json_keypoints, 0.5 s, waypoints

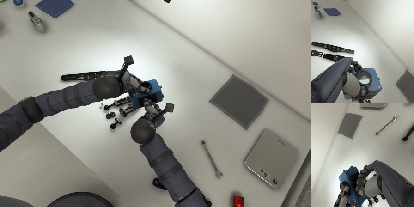R 615 44 203, 51 76 -41, 31 -60 -73, 25, tips 15 25 125, 24 64 126, 7 66 126, -10 40 66, -21 39 60. L 652 108 214, 52 -56 -64, -36 -83 43, 31, tips 15 -16 124, 16 -79 126, 6 -45 62, -10 -43 56, -22 -42 51. Camera 278 -169 1019, 39 22 -90, 63 -77 8
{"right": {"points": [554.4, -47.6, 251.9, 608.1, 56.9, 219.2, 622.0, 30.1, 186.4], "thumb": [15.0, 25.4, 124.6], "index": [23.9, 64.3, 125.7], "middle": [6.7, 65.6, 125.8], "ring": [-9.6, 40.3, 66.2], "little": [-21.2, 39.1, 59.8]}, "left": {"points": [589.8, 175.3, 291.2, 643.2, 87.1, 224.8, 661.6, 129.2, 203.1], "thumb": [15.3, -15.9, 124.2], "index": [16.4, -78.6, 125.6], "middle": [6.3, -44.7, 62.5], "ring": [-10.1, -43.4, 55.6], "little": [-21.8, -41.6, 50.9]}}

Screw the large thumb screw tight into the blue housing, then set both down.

{"right": {"points": [554.8, -47.2, 251.7, 618.8, 48.5, 215.0, 611.1, 39.7, 189.4], "thumb": [16.0, 34.4, 122.6], "index": [23.1, 61.8, 125.3], "middle": [6.6, 60.4, 123.9], "ring": [-9.5, 40.2, 60.6], "little": [-20.3, 40.2, 55.4]}, "left": {"points": [589.2, 175.3, 292.3, 645.2, 93.1, 222.8, 658.3, 123.1, 207.3], "thumb": [20.5, -51.0, 114.4], "index": [19.0, -43.1, 114.5], "middle": [6.3, -44.7, 62.4], "ring": [-10.2, -43.7, 55.4], "little": [-21.4, -41.5, 50.9]}}
